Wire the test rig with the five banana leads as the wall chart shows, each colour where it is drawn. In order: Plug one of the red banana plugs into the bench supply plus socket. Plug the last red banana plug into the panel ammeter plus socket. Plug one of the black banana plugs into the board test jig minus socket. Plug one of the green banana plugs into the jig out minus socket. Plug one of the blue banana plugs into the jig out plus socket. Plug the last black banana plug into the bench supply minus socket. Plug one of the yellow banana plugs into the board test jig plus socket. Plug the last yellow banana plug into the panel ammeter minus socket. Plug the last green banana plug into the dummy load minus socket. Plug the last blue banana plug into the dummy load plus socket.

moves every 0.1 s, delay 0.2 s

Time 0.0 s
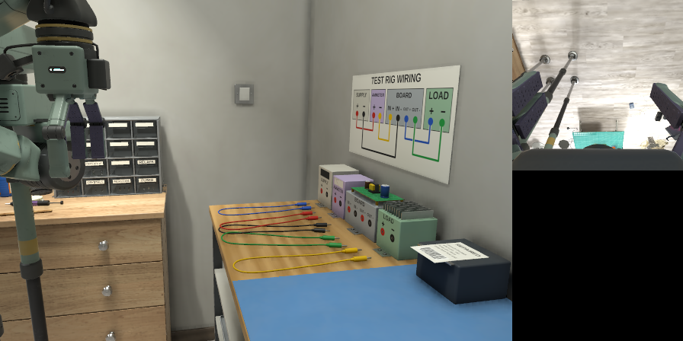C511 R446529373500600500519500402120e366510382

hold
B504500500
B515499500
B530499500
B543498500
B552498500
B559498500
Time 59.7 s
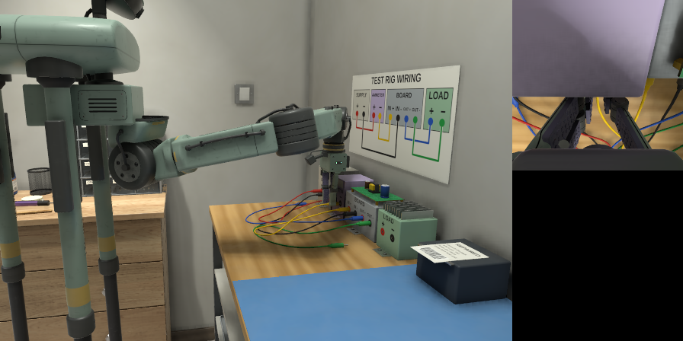C511 R558585537499600500523500403011e522526454

R509500502
R509500502
hold
hold
R503500500
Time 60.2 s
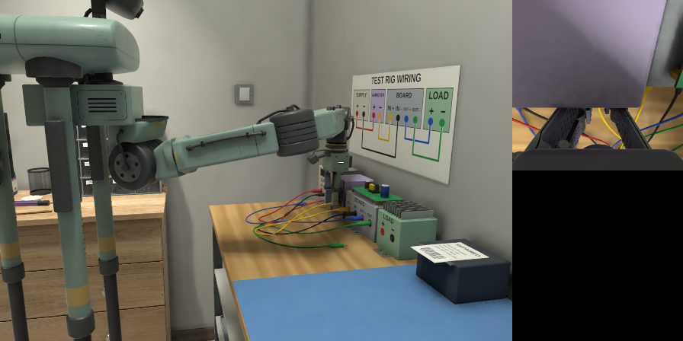C511 R559585537498600499523499403011e523526456

R501500500501501498515
R500500499
hold
hold
hold
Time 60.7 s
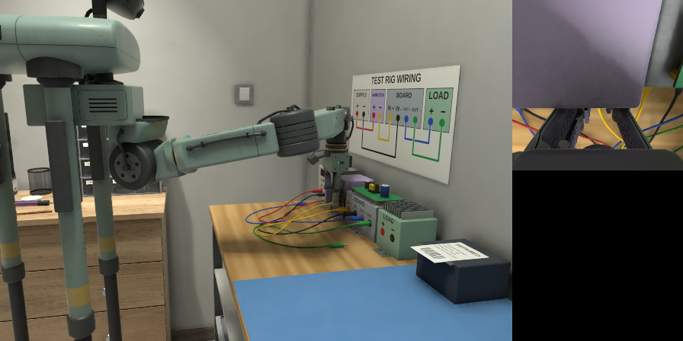C511 R559585537500600500522500402025e523526454

hold
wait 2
R494485494e496489493
R488472485e492482484
R488477470e488487469
R492492456500501500500e486495460
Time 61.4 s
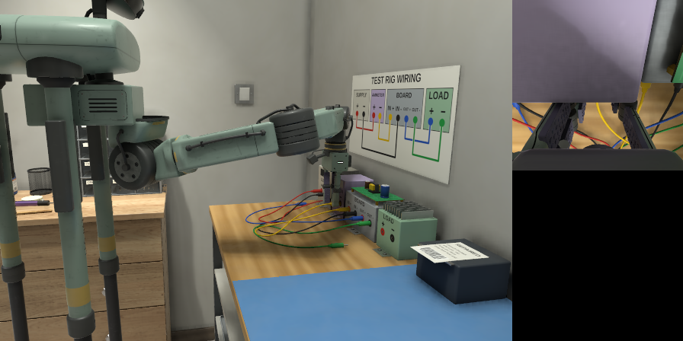C511 R557579534500600500522500402026e521522451

R494499448500502501500e482497454
R493501447500502501500
R493501447500502500500
R494501448500502500500
R494501448499502501500e474500462
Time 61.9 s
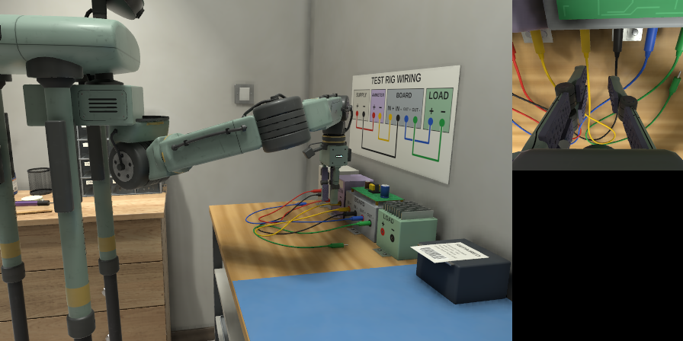C511 R553577511501600501519500402026e511521427

R493500448499502501500e472499464
R493500449500502501500e471502466
R494501453500502501500e472503470
R497501471
R499500490
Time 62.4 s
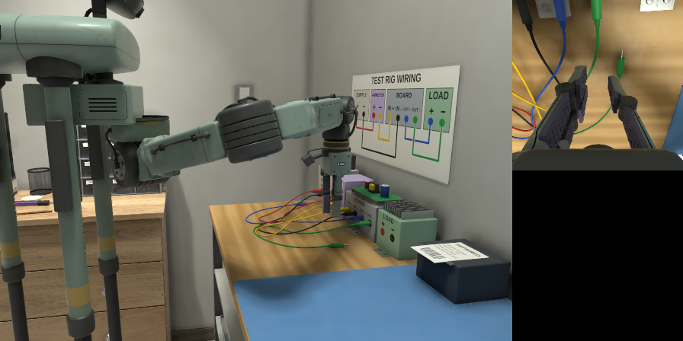C511 R550577482500600501516501401026e496522407

R500500500499500500500
hold
R500503500
R500516500
R500530500
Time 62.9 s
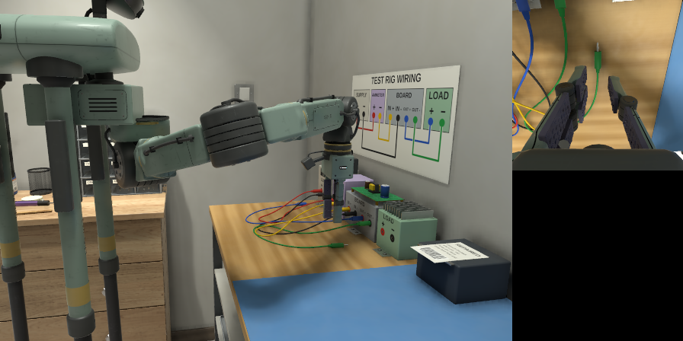C511 R550577477500600500515500401026e495522406

R501534500
R501529500e502511499
R500522500
R499514500500500500474
R500508500
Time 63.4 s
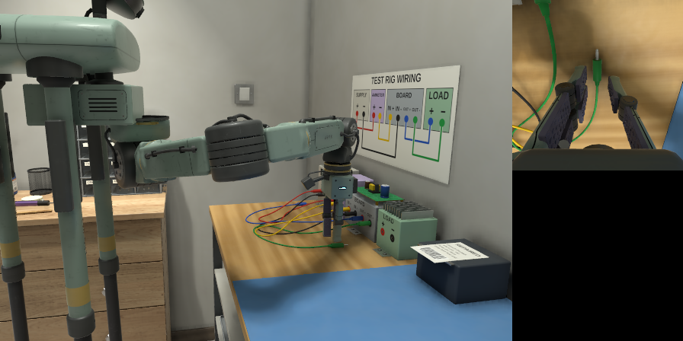C511 R550592477500600500515500401026e496529405

R500504500
hold
hold
hold
R500482500
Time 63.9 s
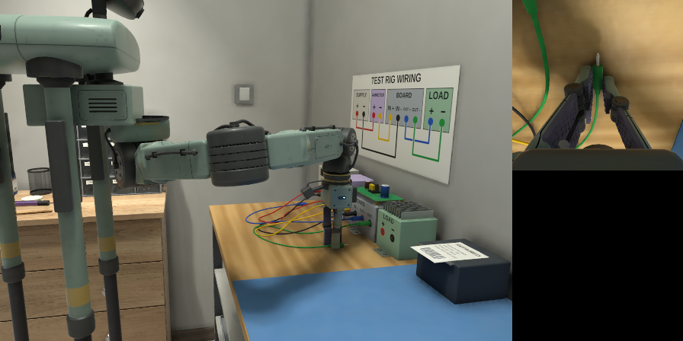C511 R550595477500600500515500401011e496531405

R501464499
R505458495e497479503
R511463490500499500500
R523477480500497500500
R533490472500496500500
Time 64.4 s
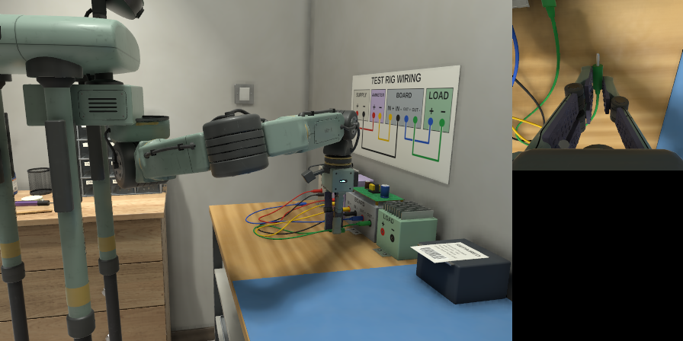C511 R551581476500600500515500401011e495524405

R536503471499496500500
R533511476499496499500e507506505
R524519487
R516523496
R509517501
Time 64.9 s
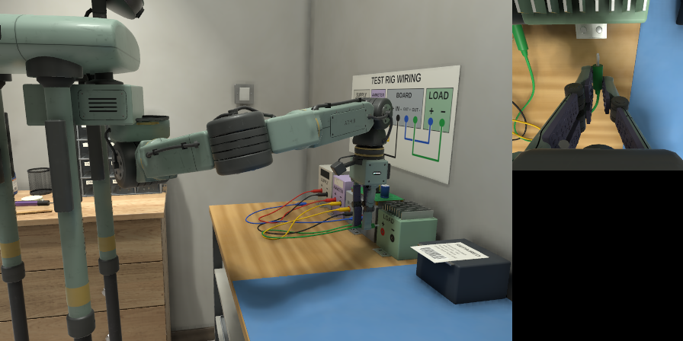C511 R567579464500600500522500402011e498527407

R504506501
R501500500500500500500
hold
hold
hold
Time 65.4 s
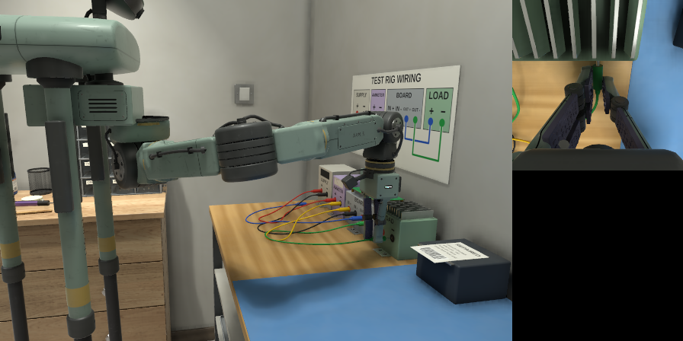C511 R571585464500600500522500402011e499529408

R502500500
R504500501
R505500501
R505500501
R505500501
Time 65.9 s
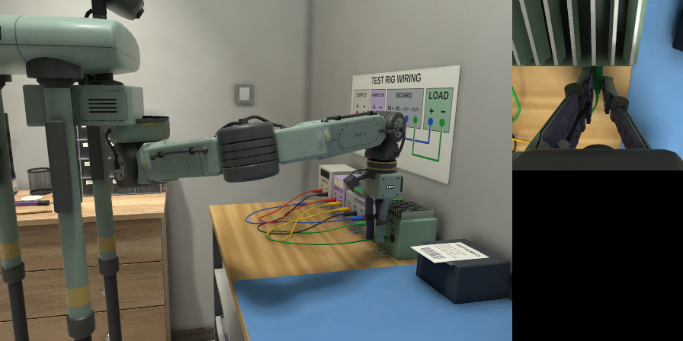C511 R572585464500600500522500402011e500530409

R505500501
R505500501
R506500501
R506500501
R507500502
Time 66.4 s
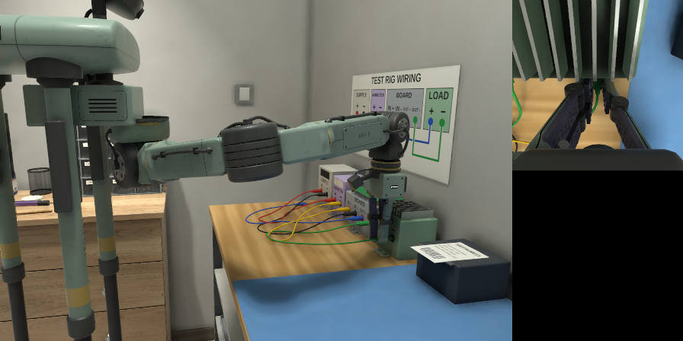C511 R574585464499600500522500402011e502530411

R508500502
R508500502
R506500501
hold
hold
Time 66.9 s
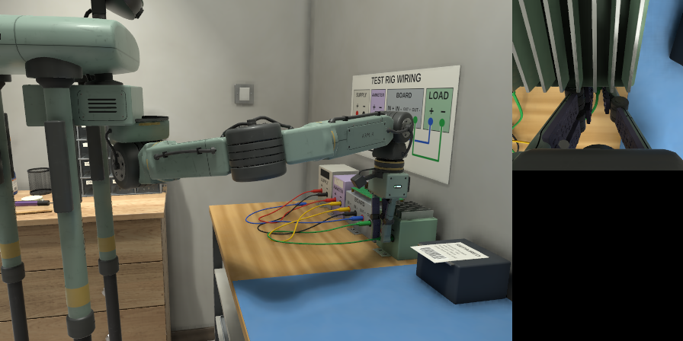C511 R576585465498600499522500402011e503530412

R503500500
R500500500501500498515e497496497
hold
R500500500500500499500
hold
hold
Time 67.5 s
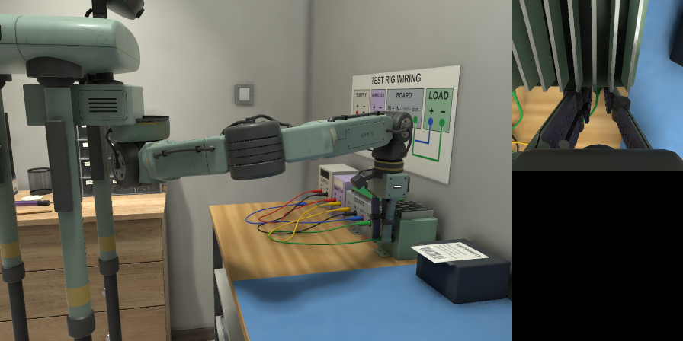C511 R576585465500600500522500402021e503529412

hold
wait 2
R492484505
R485471513
R482478528
R482492544e509492513
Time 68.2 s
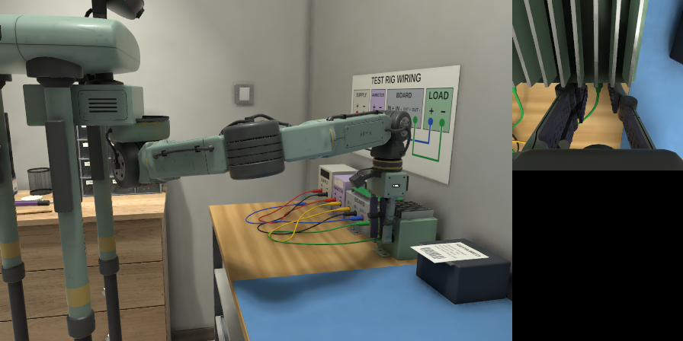C511 R573580466500600500522500402026e502526411

R483500553e514493519
R483500553e516495522
R483500551e516497523
R482501553e516495526
R483501552e516495528
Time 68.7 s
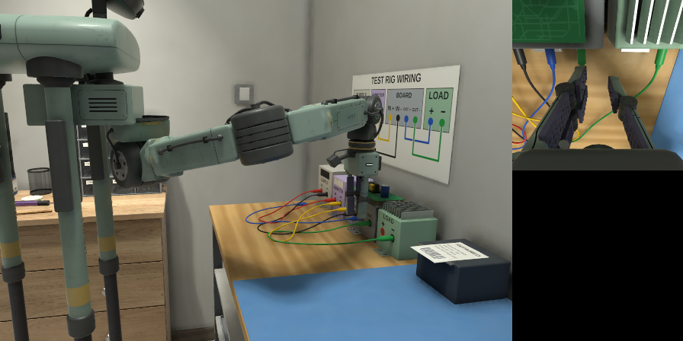C511 R563577490500600499522499402026e508523421

R482500553e517497531
R483500550e516498532
R483500552e515497535
R484501552e514498537
R483500553e513498540
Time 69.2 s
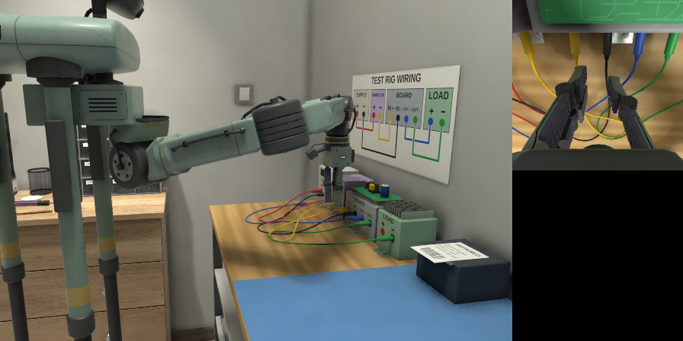C511 R553577518500600499522499402026e517521438

R482500552e511499541
R482500552e509499542
R483501552e507500543
R484500551e505501544
R483500551e502501545
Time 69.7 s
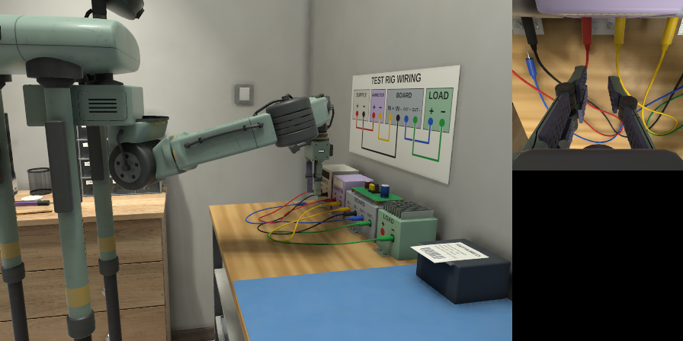C511 R544577547500600499522499402026e522520462

R483501549e500501544
R489501531
R497500510
hold
hold
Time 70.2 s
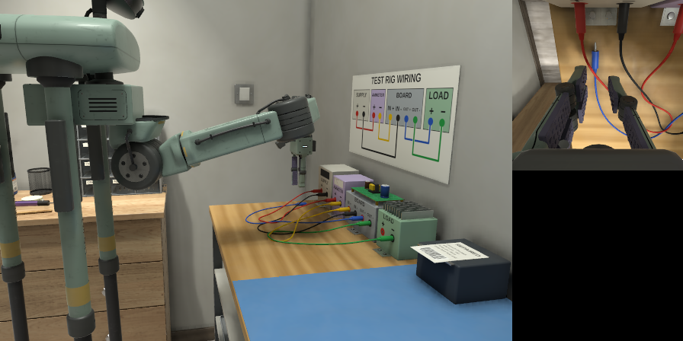C511 R536577569500600499522499402026e522521480

hold
hold
R496501505500501500481
R493502511
R491502514500501500500
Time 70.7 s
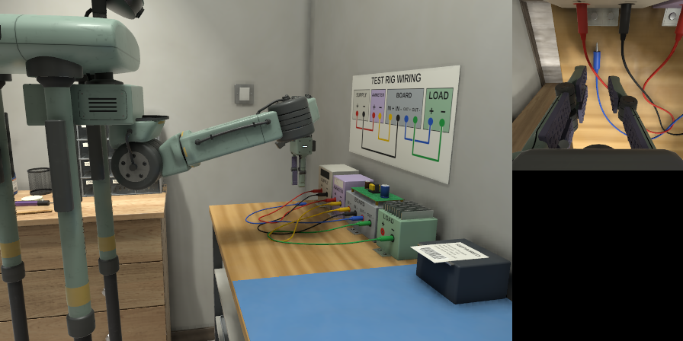C511 R536577568500600500522500402026e522521480

R492504513500502500500
R495513508
R498524503e502509501
R500529500e502509498
R501526499501500500522e503511498
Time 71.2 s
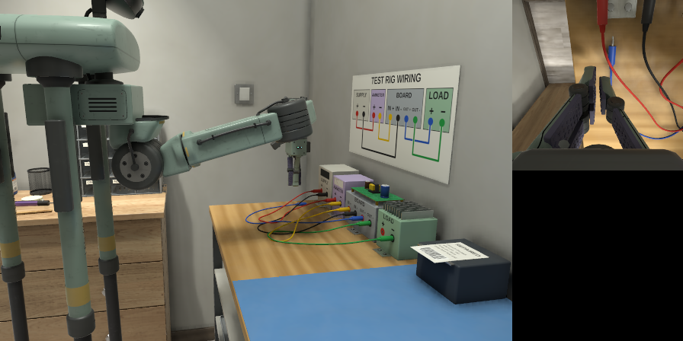C511 R532582574500600500519500402004e522523484

R503516496
R504506493
R505500492
R506499492
R506500492
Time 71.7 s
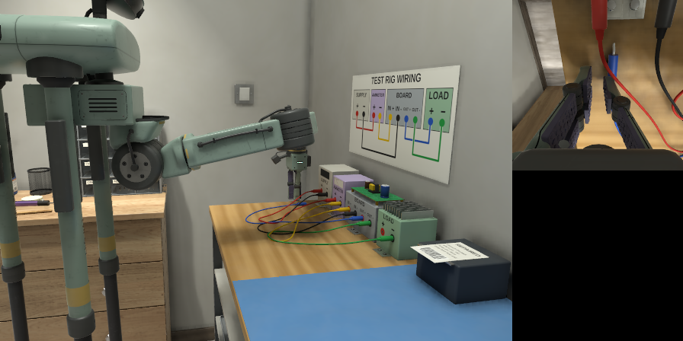C511 R534591572500600500520500402022e523527482

R505501492
R504502495
R502504498
R500507500
R500509500
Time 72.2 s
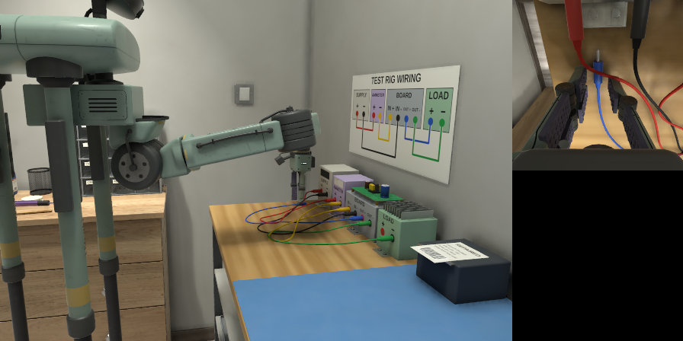C511 R536591569500600501519501402026e524528479

R500506500
hold
hold
R500501500500500500474
hold
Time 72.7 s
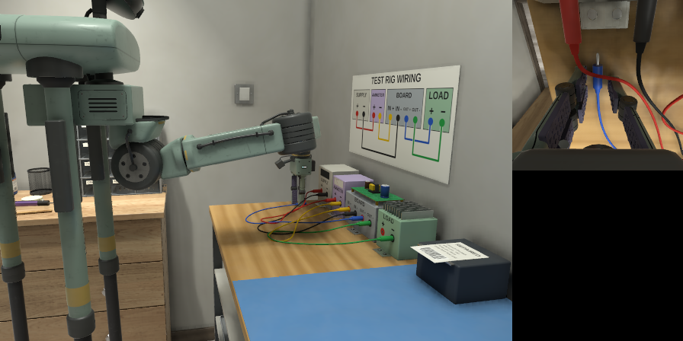C511 R536594569500600500520500402026e524529479

hold
hold
hold
hold
hold
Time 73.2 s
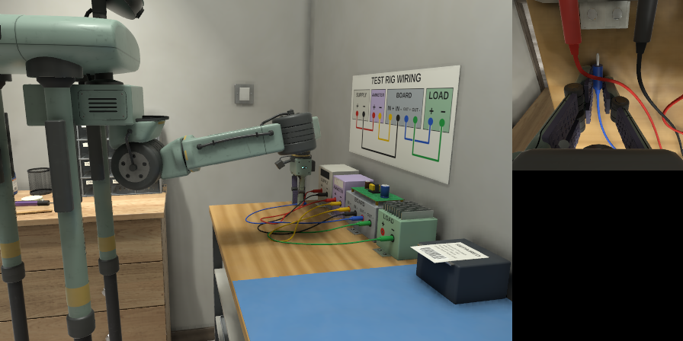C511 R536594569500600500520500402011e524529479

hold
hold
hold
R493495510
R487488519e496491517
R489475515
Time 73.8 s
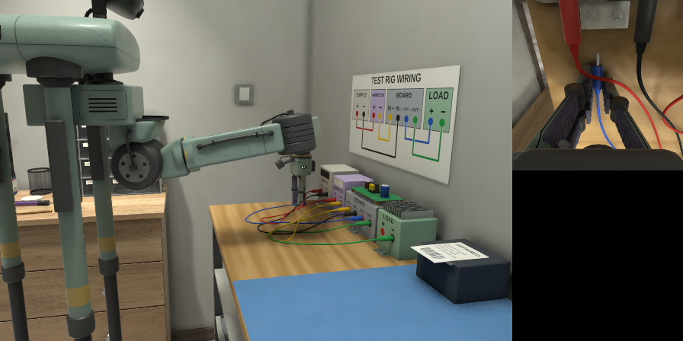C511 R535594570500600501519501402011e524529480

R497464503
R504463487
R508471474
R512484462e500490466
R514494455e499493459
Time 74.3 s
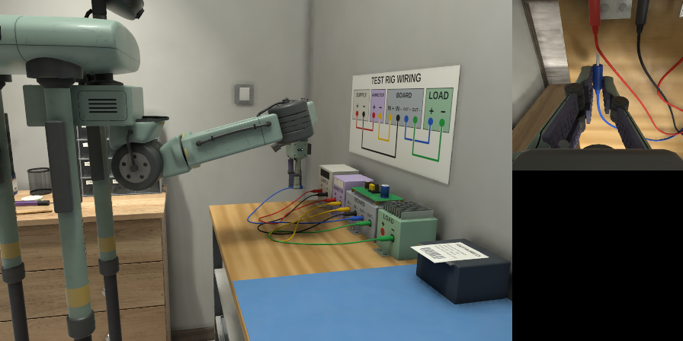C511 R534578568500600501520501402011e522521478

R515500452499499501500e498497457
R515501451e496500457
R515500450e494501457
R515500451e492501459
R515500451e490501459
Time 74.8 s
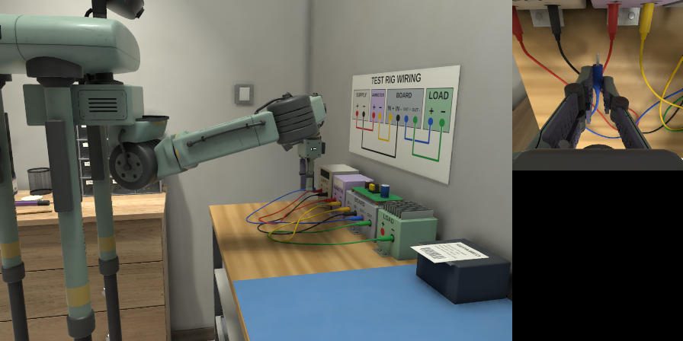C511 R542576543500600500520500402011e521520455

R514500452e489502463
R515500451e487503463
R515500450500499500500e485503464
R515500451e484503466
R515500451e484503469
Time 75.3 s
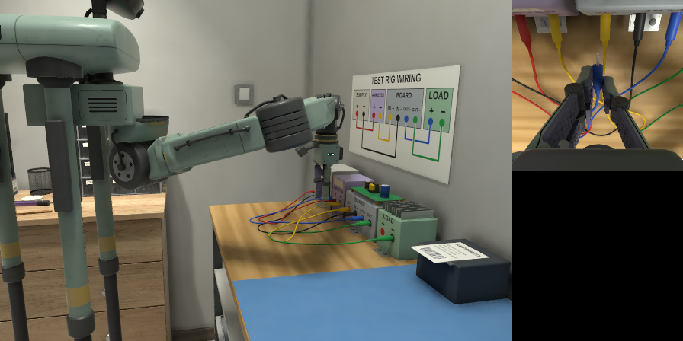C511 R551576516500600501521501402011e514521433

R515500451499500500500e484503472
R515500451e483503473
R515500452e484504476
R515501451e483503477
R515505456500499500500
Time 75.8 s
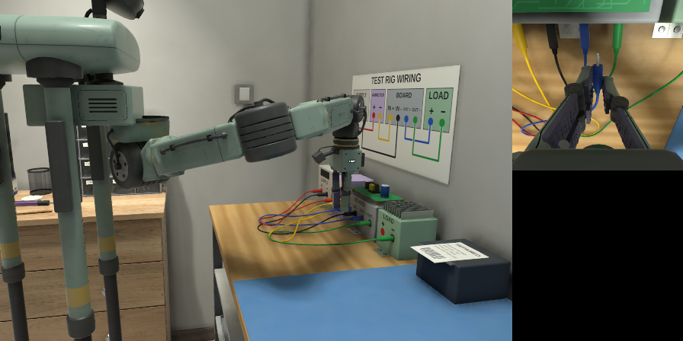C511 R559576489500600500521500402011e505523417

R516509462
R515517478
R512523493
R508516501
R504506502
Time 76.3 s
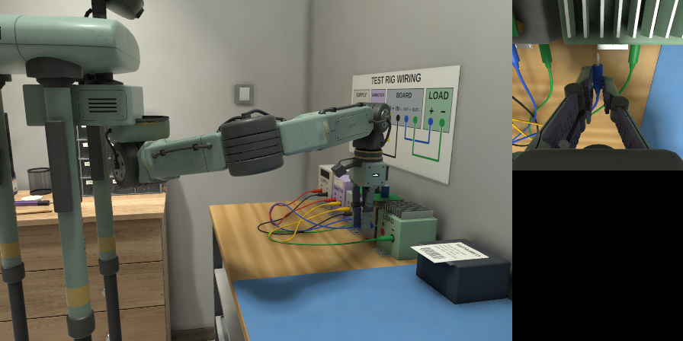C511 R568584474499600500522500403011e502529412

hold
hold
hold
R501499500
R502499500
R504500501
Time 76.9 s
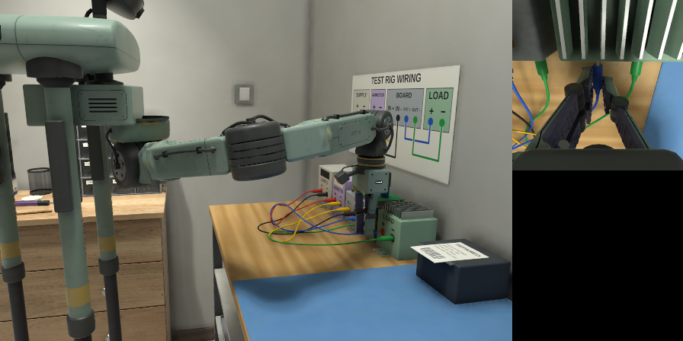C511 R569584474500600500522500403011e503529412

R505500501
R505500501
R505500501e503497504
R505500501
R506500502
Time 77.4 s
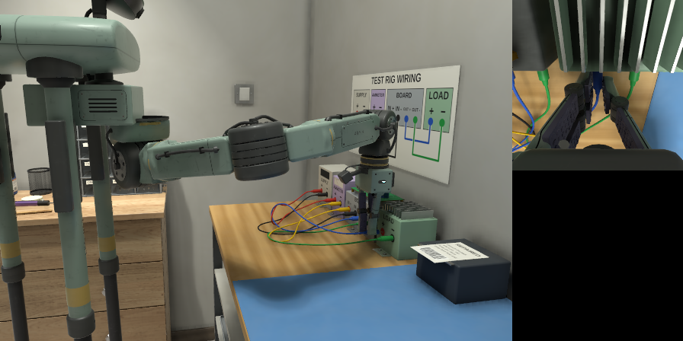C511 R571584475499600500522500403011e505529414

R507500502
R507500502500500499500
R508500502
R510500502
R511500502
